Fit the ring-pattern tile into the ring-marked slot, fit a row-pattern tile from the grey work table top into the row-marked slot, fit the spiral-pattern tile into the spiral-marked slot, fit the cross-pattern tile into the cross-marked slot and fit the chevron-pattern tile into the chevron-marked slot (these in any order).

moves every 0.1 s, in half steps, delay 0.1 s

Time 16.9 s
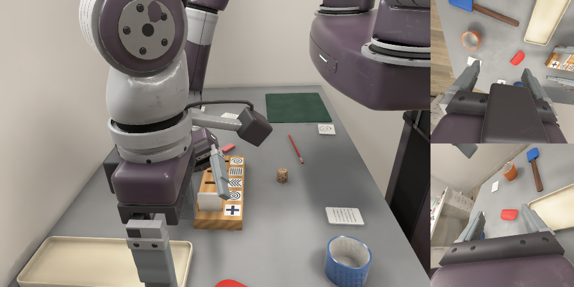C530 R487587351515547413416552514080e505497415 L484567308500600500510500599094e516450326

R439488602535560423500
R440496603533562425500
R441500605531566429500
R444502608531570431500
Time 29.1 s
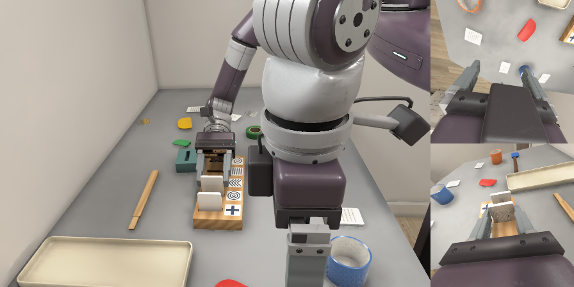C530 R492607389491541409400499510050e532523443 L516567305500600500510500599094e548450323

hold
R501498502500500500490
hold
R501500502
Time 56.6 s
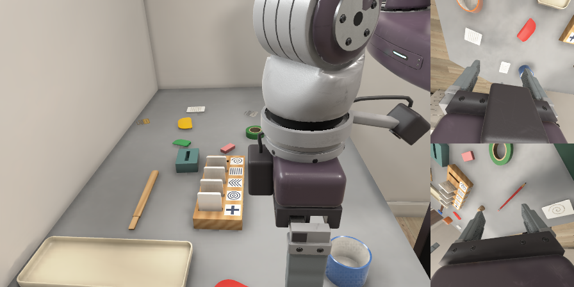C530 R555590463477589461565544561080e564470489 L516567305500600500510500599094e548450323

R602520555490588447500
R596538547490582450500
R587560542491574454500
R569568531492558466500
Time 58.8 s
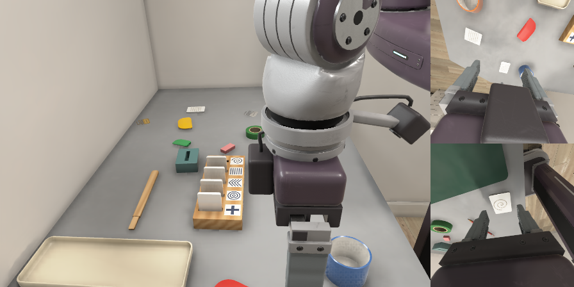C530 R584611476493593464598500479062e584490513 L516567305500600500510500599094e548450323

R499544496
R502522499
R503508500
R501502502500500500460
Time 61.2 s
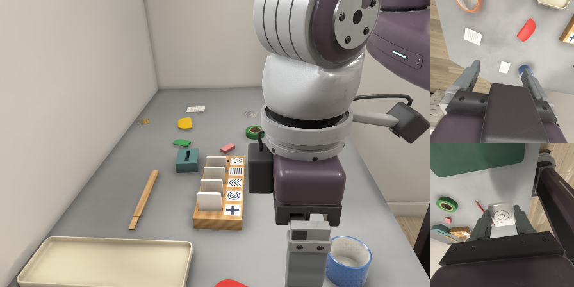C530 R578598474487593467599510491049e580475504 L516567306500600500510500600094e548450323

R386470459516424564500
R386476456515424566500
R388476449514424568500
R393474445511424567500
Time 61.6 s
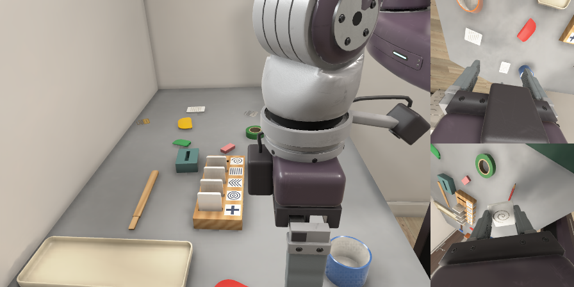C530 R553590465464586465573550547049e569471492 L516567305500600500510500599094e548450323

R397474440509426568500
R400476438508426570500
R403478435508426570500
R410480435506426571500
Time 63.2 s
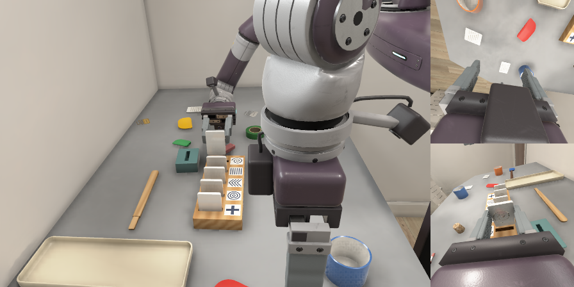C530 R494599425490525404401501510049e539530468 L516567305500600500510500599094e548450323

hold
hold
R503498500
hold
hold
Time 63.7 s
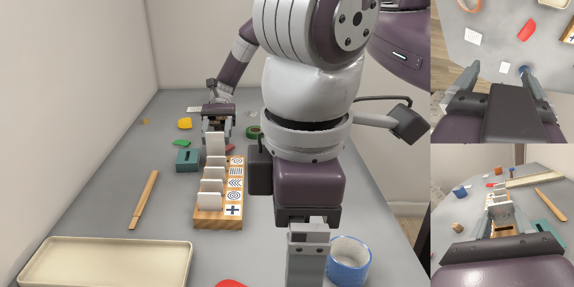C530 R494599425490525404401500511049e539530468 L516567305500600500510500599094e548450323

hold
R504502499
R507506500
R507508500
R507508500501500502500
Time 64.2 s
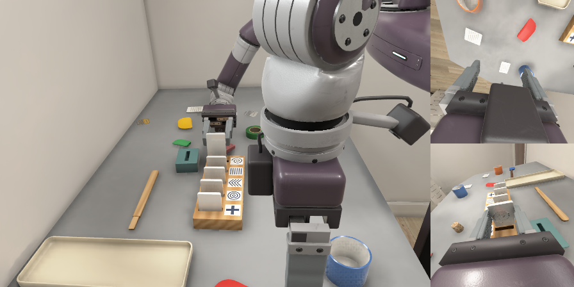C530 R495600425490525404401500510049e539531468 L516567305500600500510500599094e548450323

R507510500
R507508500
R506508501
R503508500
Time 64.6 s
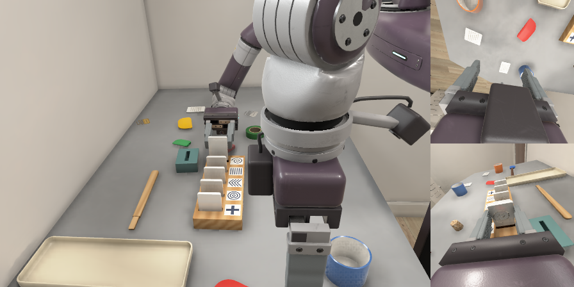C530 R496603425490525404401500510049e540532467 L516567305500600500510500599094e548450323

R503510500
R503510500
R503510500
R500510500
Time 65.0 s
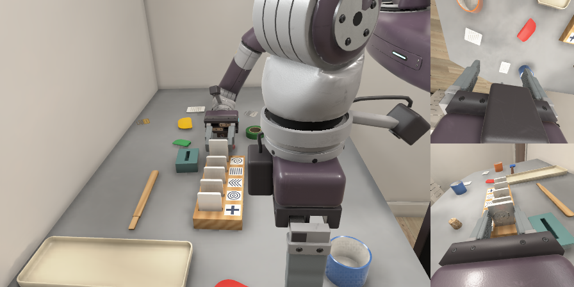C530 R496605425490525404401500510049e541535467 L516567305500600500510500599094e548450323

R502510499
R503510500
hold
hold
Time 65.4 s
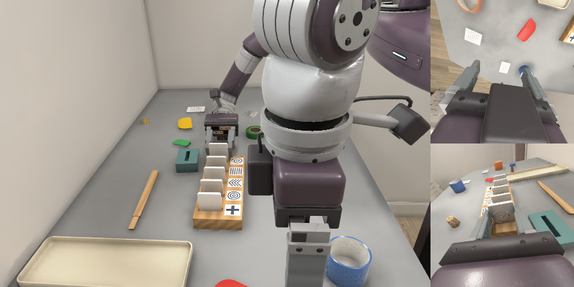C530 R496608425490525404401500510049e542539467 L516567305500600500510500599094e548450323

R503500500
hold
hold
R503496500500500500509
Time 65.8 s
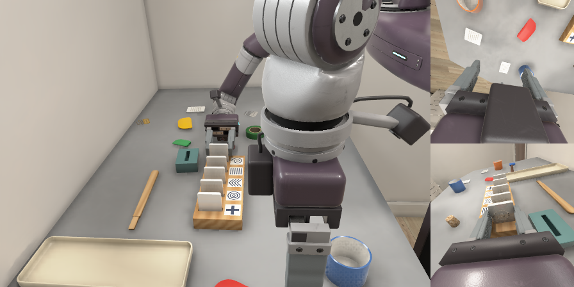C530 R496608425490525404401500510049e542539467 L516567305500600500510500599094e548450323

hold
R503498500503500500500
R500498500506500501509
R500498500510500500500
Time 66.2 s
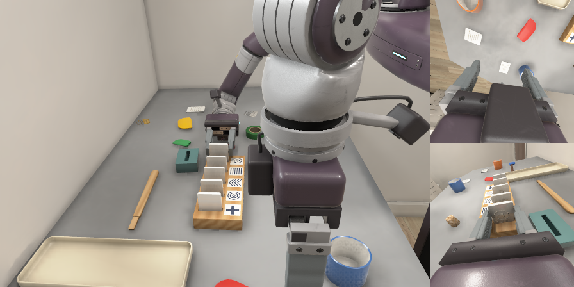C530 R496608425490526404401500511050e542538467 L516567305500600500510500599094e548450323

R501498502514500499500
R501498502516500498500
R502496503516498498509
R502496503513498498500
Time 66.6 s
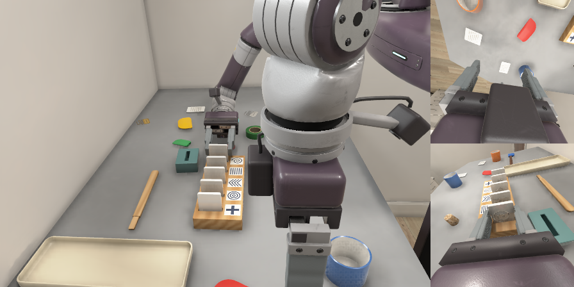C530 R496608424490536407401500511050e540532466 L516567305500600500510500600094e548450323

R504496502509500498500
R503498500506500501500
hold
hold
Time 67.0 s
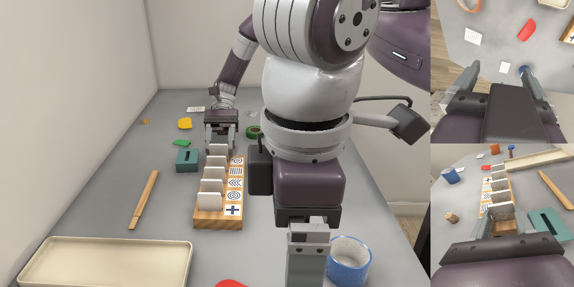C530 R496608425490542410401499510050e539527466 L516567305500600500510500599094e548450323

hold
R501498502500500500490
hold
R501500502
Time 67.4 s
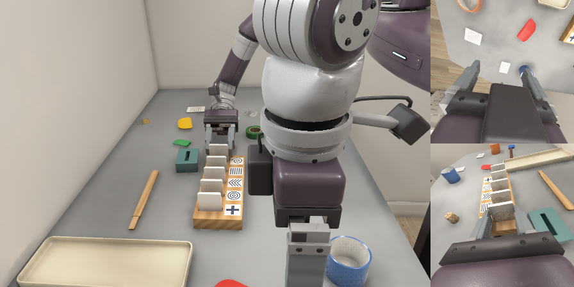C530 R496608425491542410401500510049e539527466 L516567305500600500510500599094e548450323

R501504502
R503508500
R503510500
R503510500
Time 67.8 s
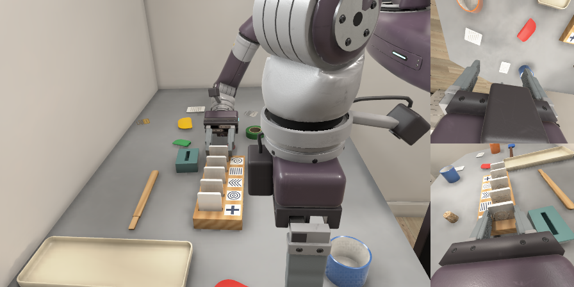C530 R496609425491542410400499510049e539528466 L516567305500600500510500599094e548450323

R503510500
R503498500
hold
hold
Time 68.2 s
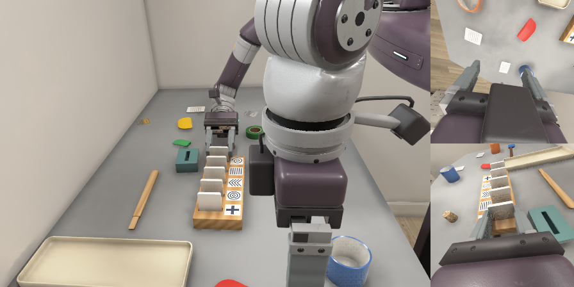C530 R496610425491542410401499510049e539530466 L516567305500600500510500600094e548450323

hold
hold
hold
R501498502500500500513
hold
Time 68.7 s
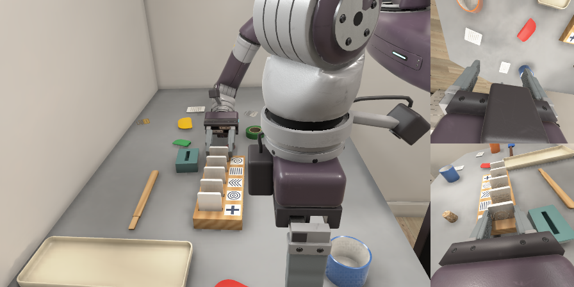C530 R496610425491542410401499510049e539529466 L516567305500600500510500599094e548450323

hold
hold
R501494502
R502486503
R503472508500500500518
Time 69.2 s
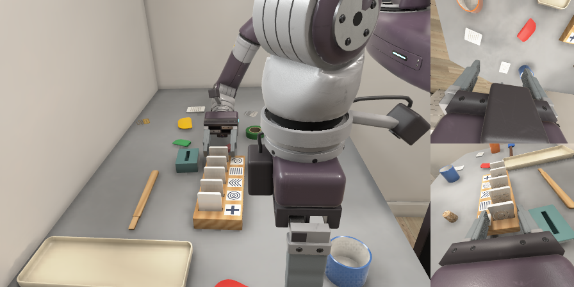C530 R496609425491542410401500510062e539529466 L516567305500600500510500599094e548450323

R505450516
R503432528
R505430544
R507436555
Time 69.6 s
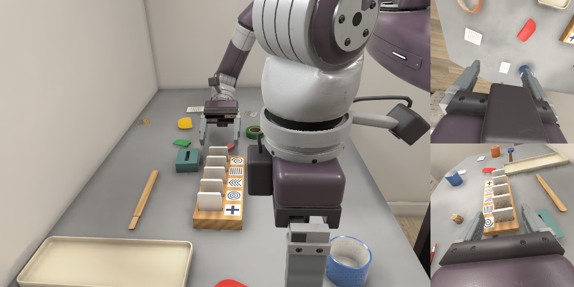C530 R496600428490542410401499511080e538519468 L516567305500600500510500599094e548450323

R508444560
R507452555
R506468538
R506480521
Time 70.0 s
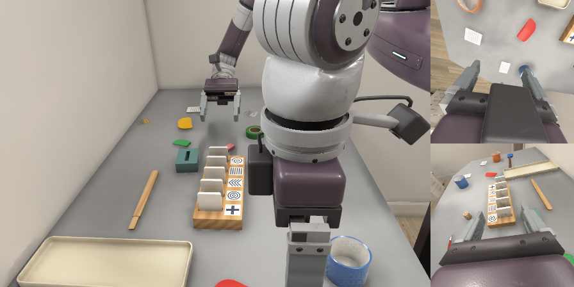C530 R497589440490542410401499511080e540509475 L516567305500600500510500600094e548450323

hold
hold
hold
R501498502
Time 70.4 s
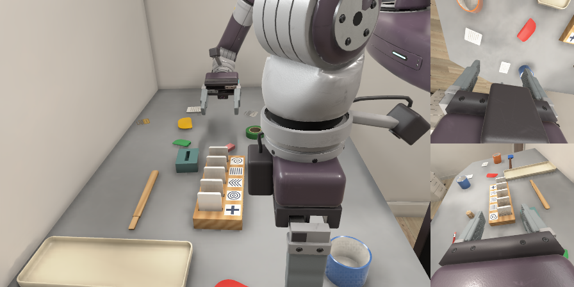C530 R498586442491542410401500510080e540507477 L516567305500600500510500599094e548450323

hold
hold
hold
hold
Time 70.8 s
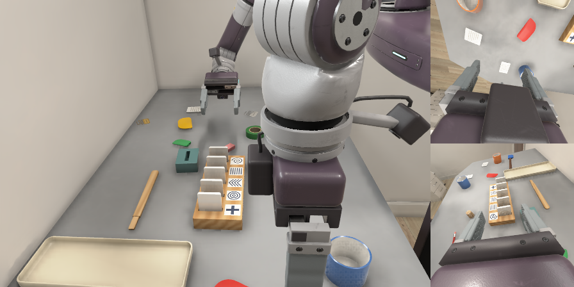C530 R498586443491542410401500510080e540507477 L516567305500600500510500599094e548450323

hold
hold
hold
hold
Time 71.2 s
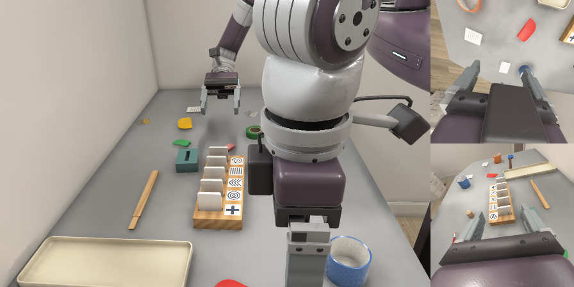C530 R498586442491542410401500510080e540507477 L516567305500600500510500599094e548450323

hold
hold
hold
hold
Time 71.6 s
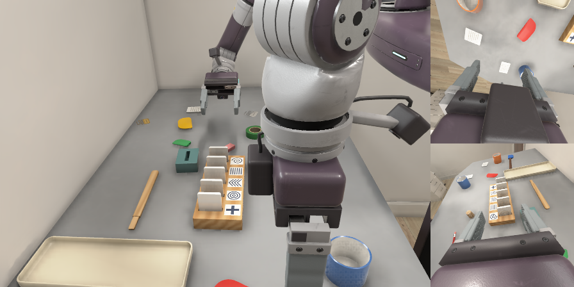C530 R498586443491542410401500510080e540507477 L516567305500600500510500599094e548450323

done
